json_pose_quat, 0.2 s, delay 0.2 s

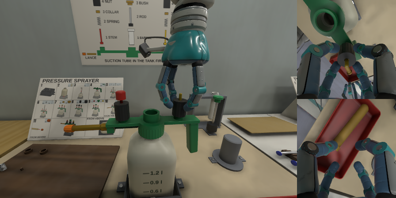R 286 -326 109, 2 46 -89, 100 -7 -1, 43, tips 0 -29 123, 28 0 123, 0 28 123, -28 0 123. L 383 -59 249, -1 0 -100, 94 34 0, 35, tips 0 24 124, 24 0 123, 0 -24 123, -25 0 123. Base. Head 2 17. Camera 170 3 320, 95 3 -30, 3 -100 0
{"right": {"position": [0.286, -0.326, 0.109], "rotation": [0.164, -0.711, -0.663, -0.169], "gripper": 0.043, "thumb": [0.000, -0.029, 0.123], "index": [0.028, 0.000, 0.123], "middle": [0.000, 0.028, 0.123], "ring": [-0.028, 0.000, 0.123]}, "left": {"position": [0.383, -0.059, 0.249], "rotation": [0.003, -0.576, -0.817, 0.000], "gripper": 0.035, "thumb": [0.000, 0.024, 0.124], "index": [0.024, 0.000, 0.123], "middle": [0.000, -0.024, 0.123], "ring": [-0.025, 0.000, 0.123]}, "base": [0.000, 0.000, 0.000], "head": [0.030, 0.300]}

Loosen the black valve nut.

{"right": {"ring": [-0.029, 0.000, 0.123]}, "left": {"position": [0.383, -0.058, 0.249], "rotation": [0.003, -0.863, -0.506, -0.001], "gripper": 0.036, "index": [0.025, 0.000, 0.123], "middle": [0.000, -0.025, 0.123]}}
